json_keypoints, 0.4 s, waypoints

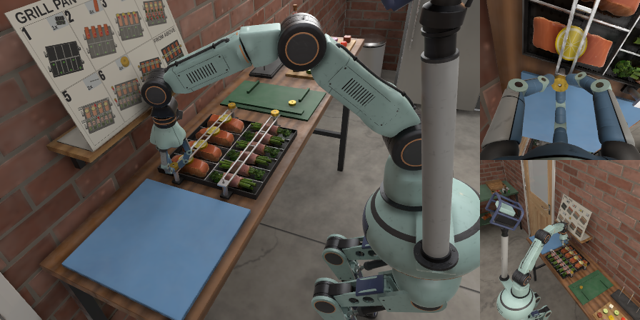R 573 164 66, 10 -1 -100, -93 36 -9, 20, tips 0 -18 146, 16 10 146, -14 10 146. Base. Camera 48 810 692, 34 -71 -62, -93 -36 -10
{"arm": {"points": [561.0, 165.4, 185.9, 591.3, 156.7, 68.4, 554.0, 171.1, 64.6], "thumb": [0.0, -18.2, 145.9], "index": [16.1, 9.6, 145.7], "middle": [-14.4, 9.7, 145.6]}, "base": [0.0, 0.0, 0.000]}

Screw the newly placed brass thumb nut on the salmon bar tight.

{"arm": {"points": [561.2, 165.0, 186.8, 580.3, 146.1, 68.3, 565.5, 181.7, 66.5], "thumb": [0.0, 10.9, 126.8], "index": [-18.0, -10.6, 117.6], "middle": [17.6, -12.4, 117.6]}, "base": [0.1, 0.1, 0.000]}
